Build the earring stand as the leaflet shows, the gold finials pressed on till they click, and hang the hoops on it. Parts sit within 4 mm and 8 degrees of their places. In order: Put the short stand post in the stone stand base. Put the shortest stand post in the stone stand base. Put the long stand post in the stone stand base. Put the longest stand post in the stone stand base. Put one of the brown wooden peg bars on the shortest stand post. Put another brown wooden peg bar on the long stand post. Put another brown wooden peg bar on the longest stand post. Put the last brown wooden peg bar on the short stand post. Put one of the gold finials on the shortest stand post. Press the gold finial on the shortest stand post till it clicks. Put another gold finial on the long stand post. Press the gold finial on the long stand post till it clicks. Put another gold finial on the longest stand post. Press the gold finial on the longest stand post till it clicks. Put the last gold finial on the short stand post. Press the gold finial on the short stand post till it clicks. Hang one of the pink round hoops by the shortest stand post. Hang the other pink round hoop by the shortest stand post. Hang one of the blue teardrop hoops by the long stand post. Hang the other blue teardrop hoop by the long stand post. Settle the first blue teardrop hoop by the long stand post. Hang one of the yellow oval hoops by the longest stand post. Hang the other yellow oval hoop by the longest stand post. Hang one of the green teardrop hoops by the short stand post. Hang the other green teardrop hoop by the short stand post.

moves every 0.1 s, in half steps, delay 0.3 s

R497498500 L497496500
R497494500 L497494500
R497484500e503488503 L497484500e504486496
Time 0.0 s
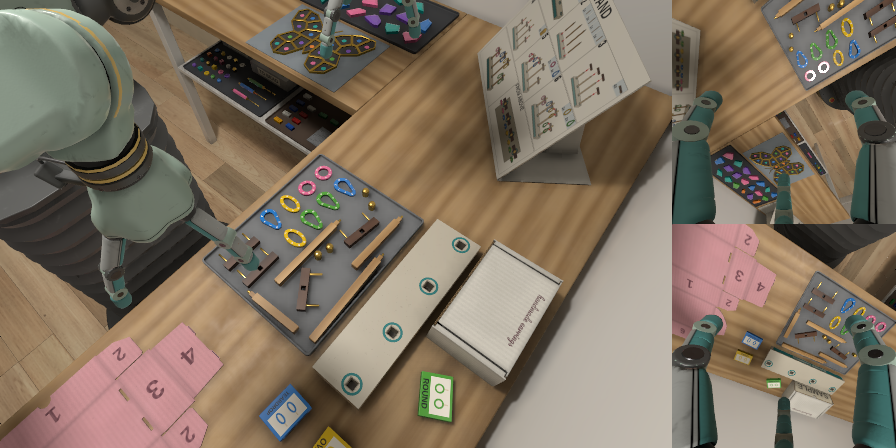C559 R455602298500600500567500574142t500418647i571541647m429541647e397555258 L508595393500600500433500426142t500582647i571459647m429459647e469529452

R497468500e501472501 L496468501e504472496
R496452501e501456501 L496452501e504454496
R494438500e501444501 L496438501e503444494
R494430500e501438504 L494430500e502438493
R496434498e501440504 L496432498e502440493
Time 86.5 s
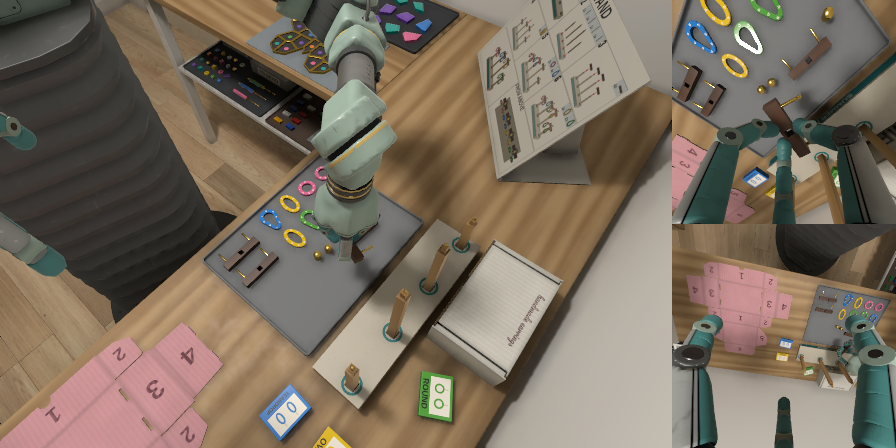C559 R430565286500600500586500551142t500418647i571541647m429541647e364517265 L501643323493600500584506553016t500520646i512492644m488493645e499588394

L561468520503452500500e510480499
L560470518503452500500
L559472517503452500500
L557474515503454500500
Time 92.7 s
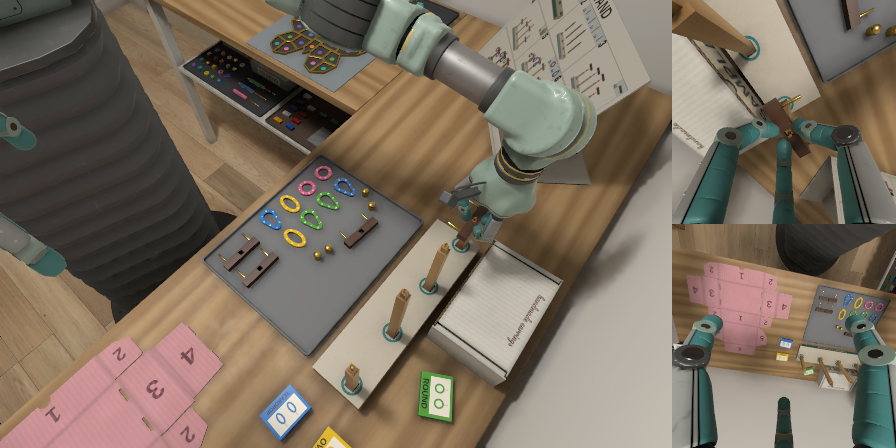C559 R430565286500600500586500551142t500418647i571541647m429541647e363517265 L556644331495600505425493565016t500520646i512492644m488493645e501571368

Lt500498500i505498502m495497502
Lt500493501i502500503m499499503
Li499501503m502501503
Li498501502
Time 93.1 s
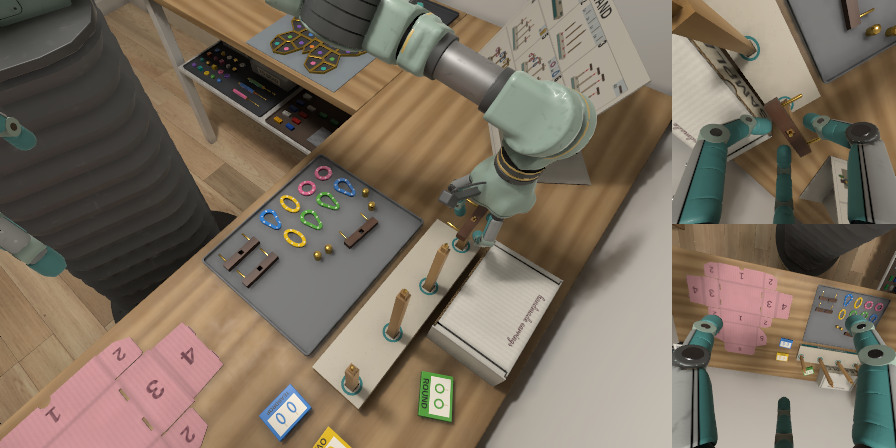C559 R430565286500600500586500551142t500418647i571541647m429541647e363517265 L556644331495600505425493565041t500534645i522487642m478487642e501571368

hold
Lm501501501
hold
hold
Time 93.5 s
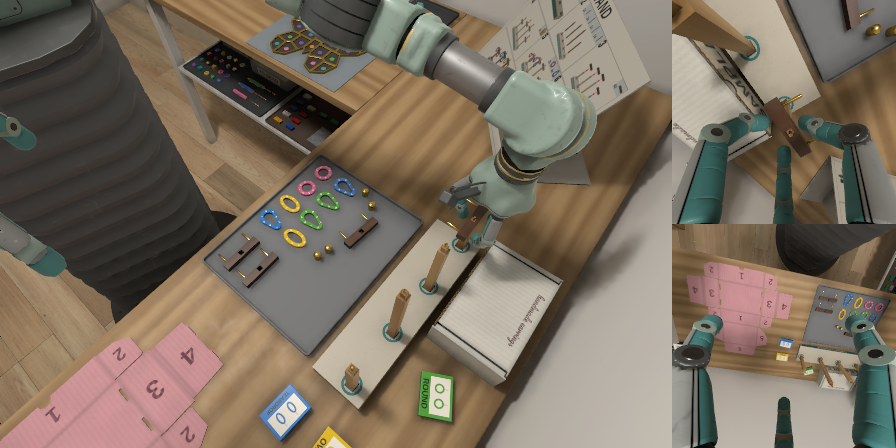C559 R430565286500600500586500551142t500418647i571541647m429541647e363517265 L556644331495600505425493565038t500527646i524486646m476486646e501571368

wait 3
L490474504t500497499i496502499m505503498
L486454505499502501500t500486495i482510492m519511491
L473440511498504504500t500495499i494504498m507504498
L454440520498508504500t500485494i482511490m518510490
L426462529500508506500t500506503i508496504m491494504
L404484531500510506500m490494505
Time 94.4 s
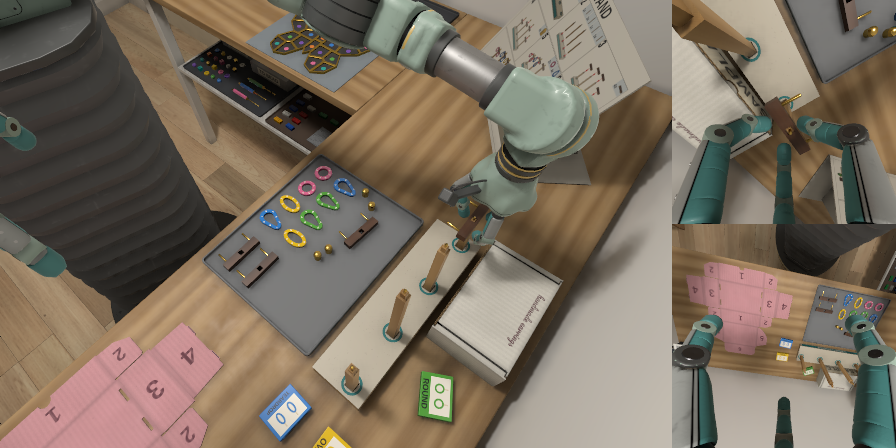C559 R430565286500600500586500551142t500418647i571541647m429541647e363517265 L556642331495600505425493565027t500523645i518489645m482490645e502571370

L385512531500508506500
L377530525500506506500
L376546521498504504500
L379556516497504500500
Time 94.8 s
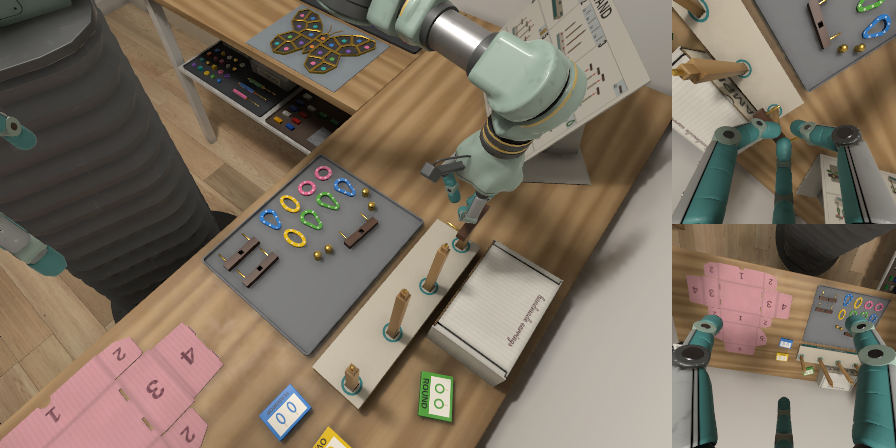C559 R430565286500600500586500551142t500418647i571541647m429541647e363517265 L546635335493600504428492569020t500520645i515492644m486492644e505574387

L386566512496502496500
L395572509495502491500
L410576509495500488500
L429572505494498487500
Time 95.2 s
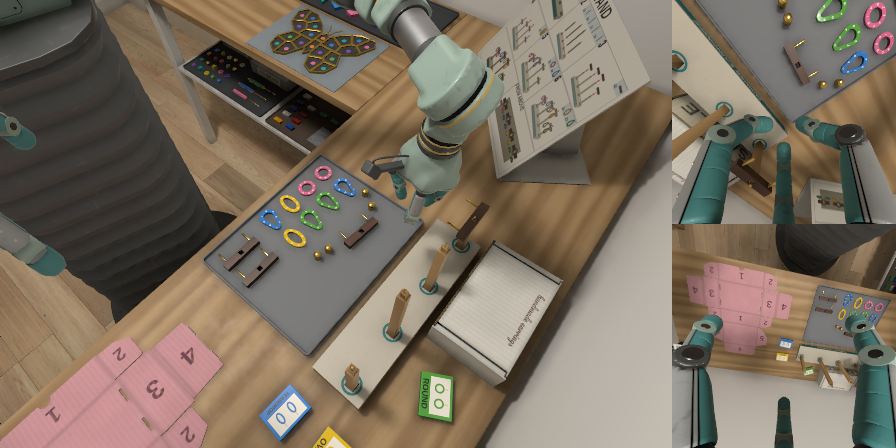C559 R430565286500600500586500551142t500418647i571541647m429541647e363517265 L527641339492600504430491571031t500524647i520489646m480488647e504578402

L455550504
hold
L492504500499500499500
L497498500
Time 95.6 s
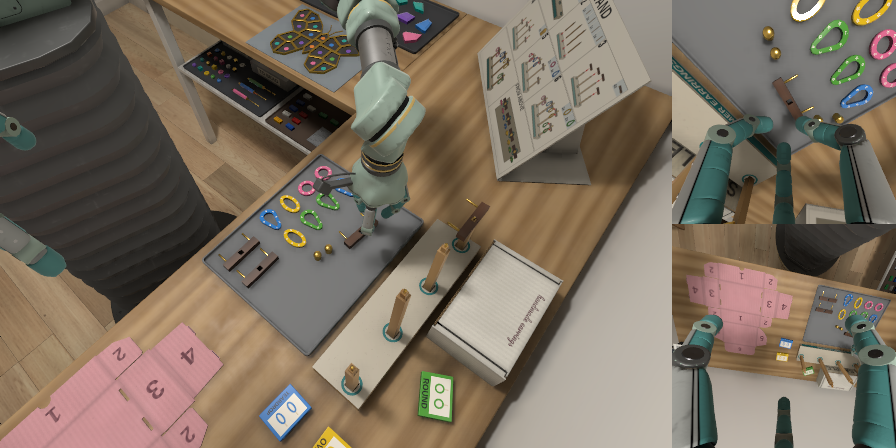C559 R430565286500600500586500551142t500418647i571541647m429541647e363517265 L512654341498600501430497572031t500524647i520489646m480488647e501584409

hold
hold
hold
hold
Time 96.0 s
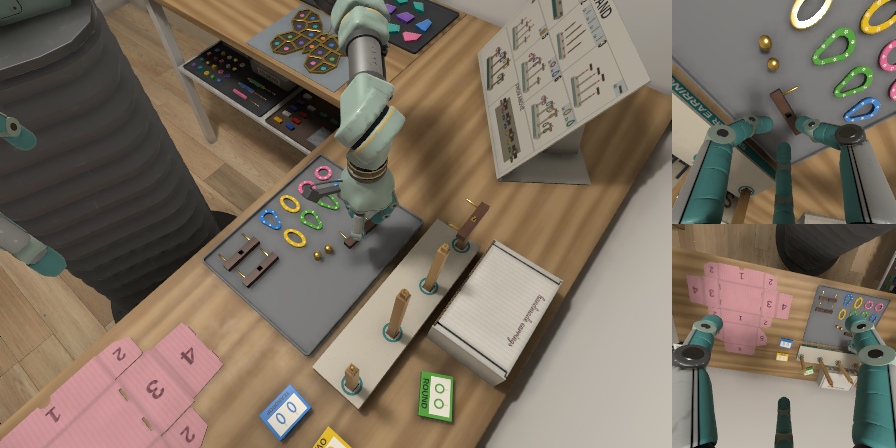C559 R430565286500600500586500551142t500418647i571541647m429541647e364517265 L509657341500600500430500571031t500524647i520489646m480488647e500586410

L500498500
L501498501
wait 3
L496512501
L494526503
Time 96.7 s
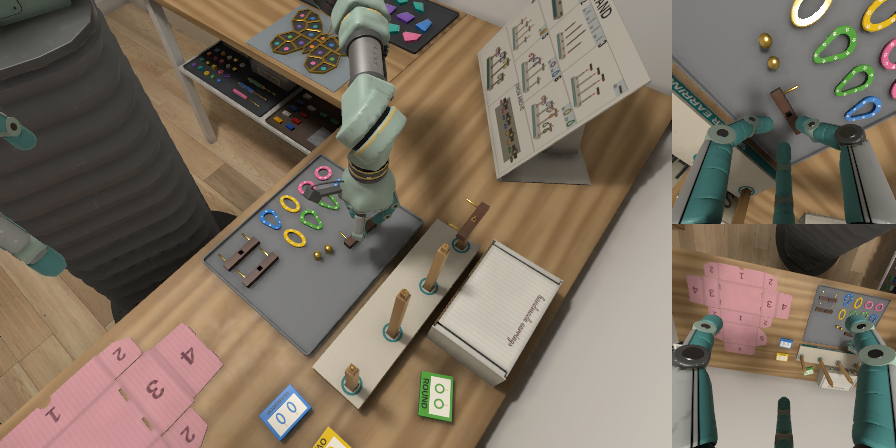C559 R430565286500600500586500551142t500418647i571541647m429541647e364517265 L510658341500600500430500571031t500524647i520489646m480488647e500586410

L494538503
L494540503
L497536503
L496528501499500499500
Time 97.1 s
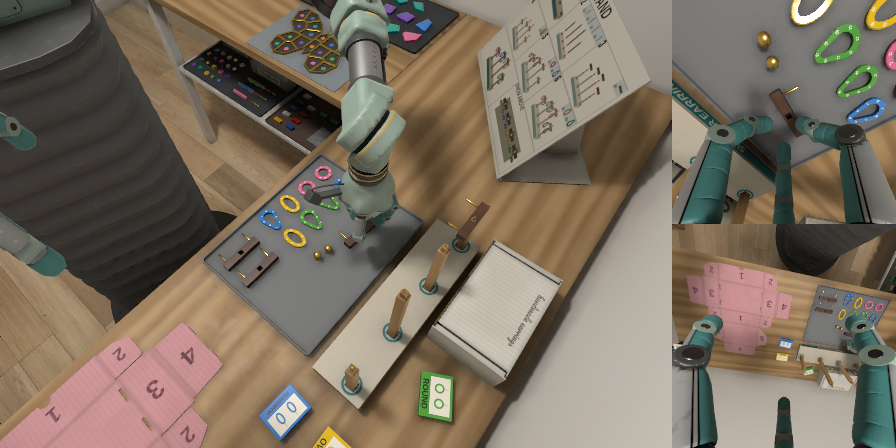C559 R430565286500600500586500551142t500418647i571541647m429541647e364517265 L510660341500600500430500571031t500524647i520489646m480488647e500587409

L499522501
L496518501
hold
hold
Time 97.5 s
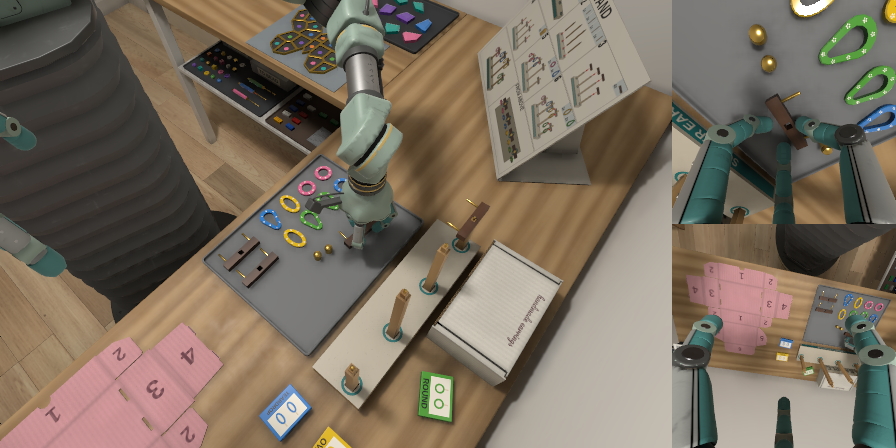C559 R430565286500600500586500551142t500418647i571541647m429541647e364517265 L510667341500600500430500571031t500524647i520489646m480488647e498590409

L497498500
hold
hold
Lt500494500i495503501m505503500
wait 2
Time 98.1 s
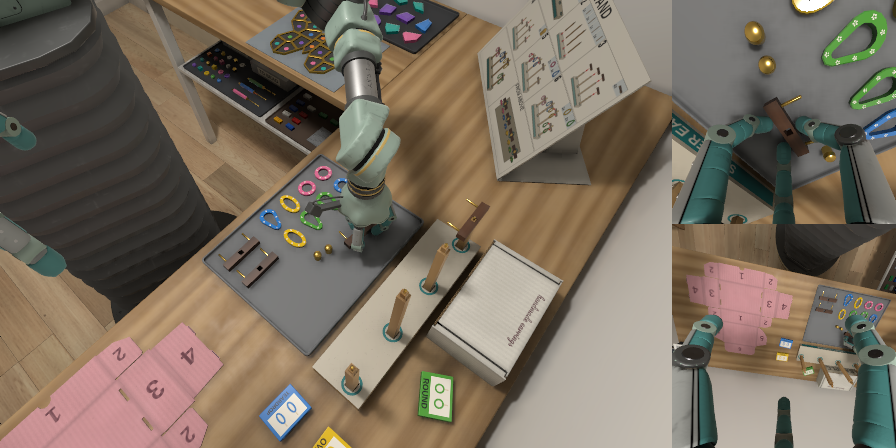C559 R430565286500600500586500551142t500418647i571541647m429541647e364517265 L509669341500600500430500571031t500524647i520489646m480488647e497591409

Lt500496499i497502499m503502499
Lt500494499i496503498m504504499
Lt500492498i495504497m505505498
Lt500491498i494505497m506506498
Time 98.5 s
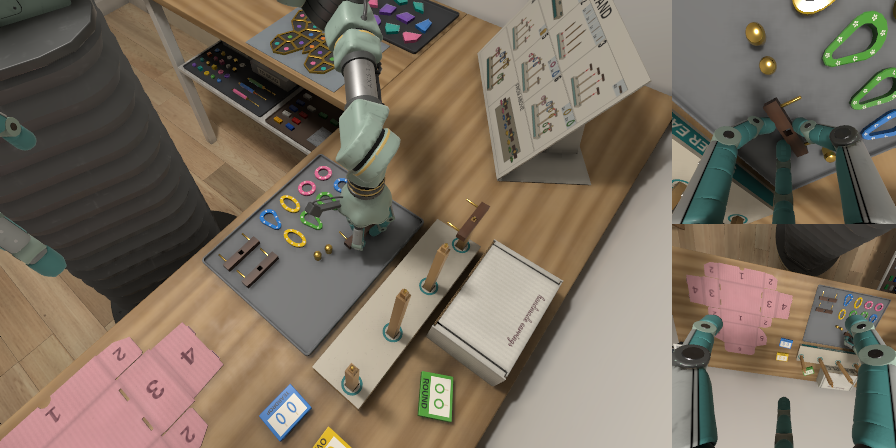C559 R430565286500600500586500551142t500418647i571541647m429541647e364517265 L509669341500600500430500571023t500520647i517490648m484490647e497591409

Lt500490497i495506497m505507497
Lt500489496
Lt500489494i498507498m503508496
hold
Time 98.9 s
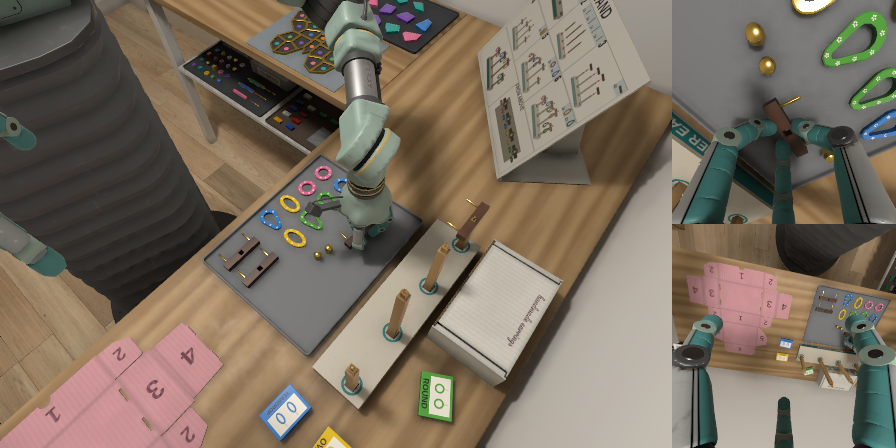C559 R430565286500600500586500551142t500418647i571541647m429541647e364517265 L509669341500600500430500571018t500518648i514490646m486490647e497591409

hold
hold
hold
L499480501
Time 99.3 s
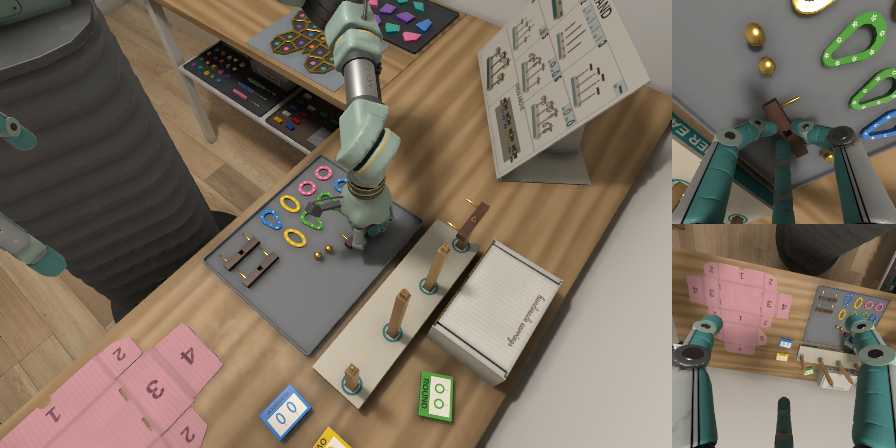C559 R430565286500600500586500551142t500418647i571541647m429541647e364517265 L509669341500600500430500571018t500518647i513491646m486491646e497591409

L500462500
L503434494501500501500
L509416489
L519400477503500503500
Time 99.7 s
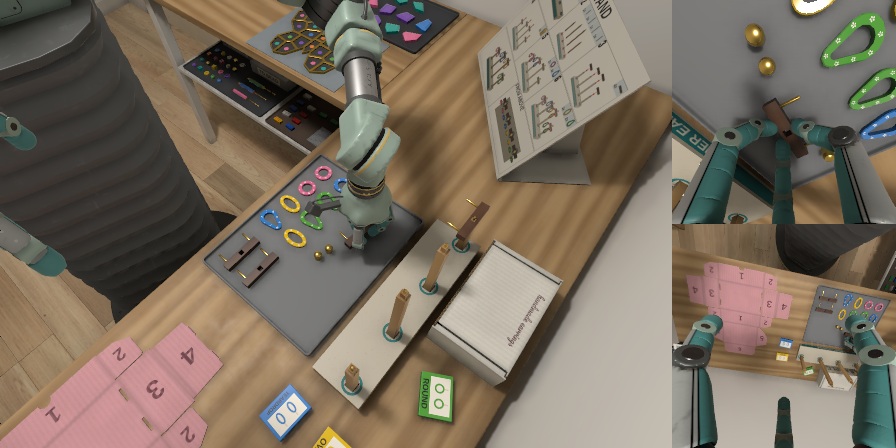C559 R430565286500600500586500551142t500418647i571541647m429541647e364517265 L509668341500600500430500571018t500518647i513491646m486491646e497591409

L531392469
L540392458
L546394453501500501500
L549398447501498501500
